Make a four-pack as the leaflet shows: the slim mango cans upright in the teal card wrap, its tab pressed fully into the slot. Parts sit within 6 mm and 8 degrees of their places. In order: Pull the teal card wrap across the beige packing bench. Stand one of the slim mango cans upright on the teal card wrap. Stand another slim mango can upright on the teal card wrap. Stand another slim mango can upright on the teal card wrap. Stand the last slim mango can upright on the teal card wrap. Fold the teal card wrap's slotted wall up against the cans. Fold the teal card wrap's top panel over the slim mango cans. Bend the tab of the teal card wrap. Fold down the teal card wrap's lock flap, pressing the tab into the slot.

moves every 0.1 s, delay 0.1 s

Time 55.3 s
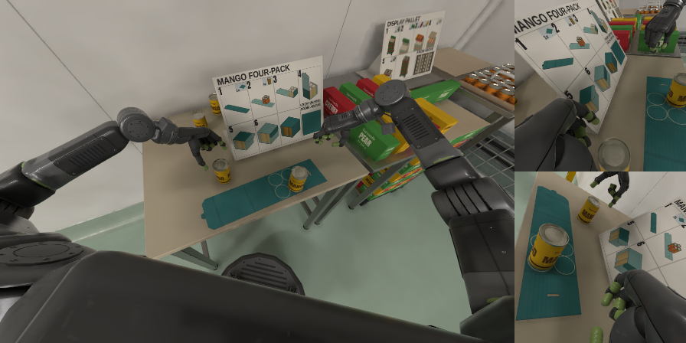C556 R566616360495600500401495516017t517525606i517570608m506544575r490540566l479539560e609580285 L469609342543586474448500414056t515502625i515405626m506456575r490460566l478461560e378575280 E512554

hold
hold
L504514496t500498500i500502500
L507528494t500496500i500504500
L508532493t500496500i500504500
L506521496t500496500i500504500
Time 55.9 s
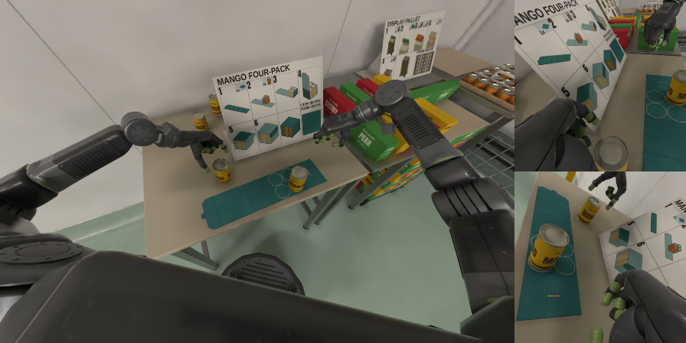C556 R565616359495600500401495516018t517525606i517570608m506544575r490540566l479539560e609580285 L470614341543586474448500414053t515500625i515407626m506456575r490460566l478461560e379576279 E512554

L503510498500499501500t500496500i500504500m500500499r500500499
Lt500499500i500501500r500500499
Lt500495500i500505500
Lt500499500i500502500r500500501
Lt500493500i500507500
L500499499t500490500i500510500
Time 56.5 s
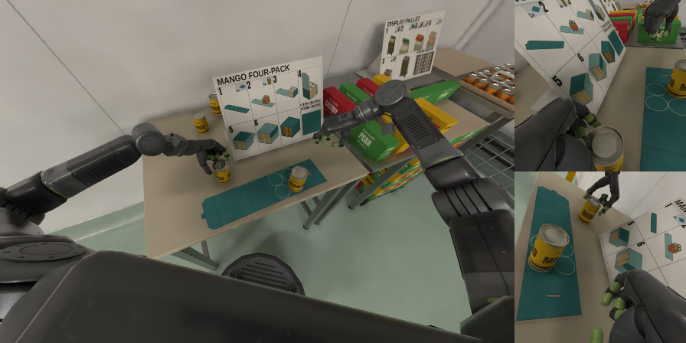C556 R566616359495600500401495516018t517525606i517570608m506544575r490540566l479539560e609580285 L471620340543587474449500414043t515493625i515414626m506456574r490460566l478461559e379579279 E512554

Lt500490500i500511500
Lt500490500i500505500
Lt500499499i500504499r500500499
Lt500492499i501512498m500500498r500500497l501499498
Lt501484497i502519496m500500497
Lt501481497i502520496m500500497r500500497l501500497
Lt501478496i502521496m500500497r500500497l500500498
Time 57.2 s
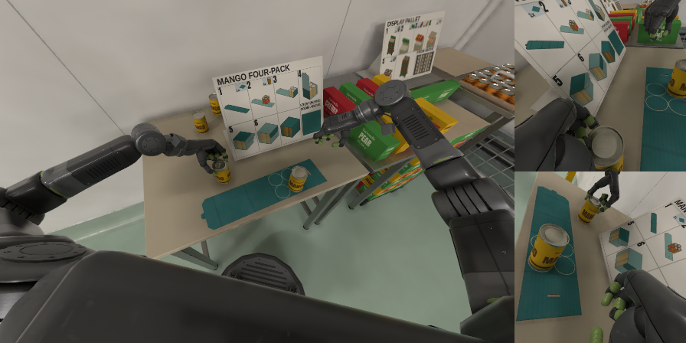C556 R565616359495600500401495516018t517525606i517570608m506544575r490540566l479539560e609580285 L471620340543587474449500414031t515486624i515423625m506456571r490460564l479460558e379579279 E512554

Lm500500497r500500497l500500498
Li503521496m500500497r500500497l500500498
Lm500500497r500500497l501499498
hold
L504493499m500500497r500499497l500499498
